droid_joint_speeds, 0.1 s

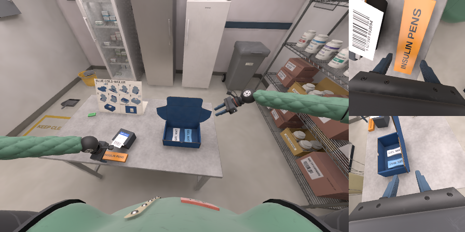R joints 80 68 -104 108 125 -43 -69, 691 -295 221, 5 71 -70, 100 -9 -3, 45. L joints 91 77 -141 125 48 -47 -33, 458 455 36, 12 -1 -99, -98 14 -12, 74. Torso joints 855. Base. Head 0 49. Camera 140 0 811, 66 0 -76, 0 -100 0

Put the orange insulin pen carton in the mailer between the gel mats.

[0.03, 0.02, 0.00, 0.03, -0.01, -0.01, 0.03, 0.59, -0.14, -0.02, 0.07, -0.06, -0.07, 0.05, 0.03, 0.33, -0.020, 0.000, 0.000, 0.00, 0.00, 0.00]
